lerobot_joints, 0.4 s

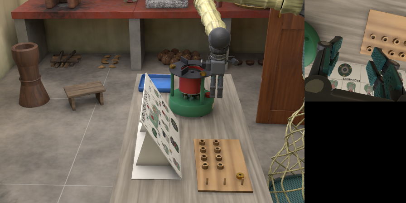R joints 98 26 77 111 94 79 103, 636 44 232, -1 -1 -100, 34 94 -1, 60. Torso joints 731. Camera 1159 1412 943, -16 -87 -47, -98 19 -2
{"j1.pos": 97.9, "j2.pos": 26.0, "j3.pos": 76.8, "j4.pos": 110.8, "j5.pos": 93.7, "j6.pos": 79.0, "j7.pos": 103.3, "grip.pos": 53, "t1.pos": 731.1}

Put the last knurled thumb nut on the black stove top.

{"j1.pos": 94.3, "j2.pos": 15.9, "j3.pos": 77.3, "j4.pos": 104.0, "j5.pos": 91.4, "j6.pos": 77.9, "j7.pos": 79.4, "grip.pos": 53, "t1.pos": 729.6}
